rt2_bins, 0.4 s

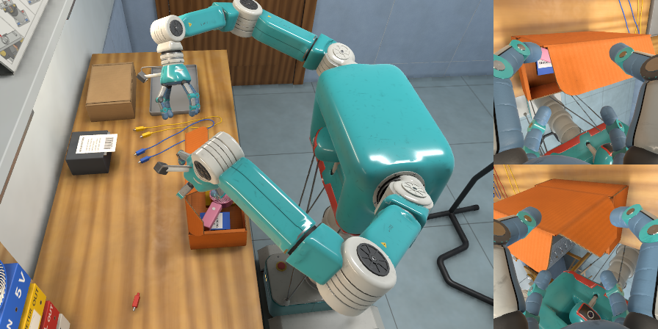R 529 -99 243, -7 62 -78, -79 -52 -34, 83, tips 0 -49 123, 49 0 123, 0 48 123, -48 0 123. L 490 163 282, 18 -51 -84, 66 -57 49, 83, tips 0 48 123, 49 0 123, 0 -48 123, -48 0 123. Base. Camera 474 725 958, -10 -65 -75, -99 12 3

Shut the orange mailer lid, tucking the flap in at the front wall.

0 118 159 129 127 123 129 86 128 128 128 128 128 128 128 128 128 128 128 128 143 133 107 106 174 114 86 128 128 128 128 128 128 128 128 128 128 128 128 128 128 128
